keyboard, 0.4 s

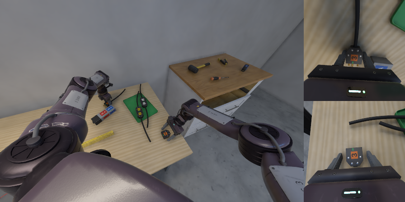R 96 656 306, -53 82 -22, -38 0 92, 76. L -379 659 588, 0 100 -1, 81 -1 -59, 50. Base. Head 29 47. Camera 1493, 0 73 68, 100 0 0

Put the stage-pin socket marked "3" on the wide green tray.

R> r1 s1 x66 L> x10
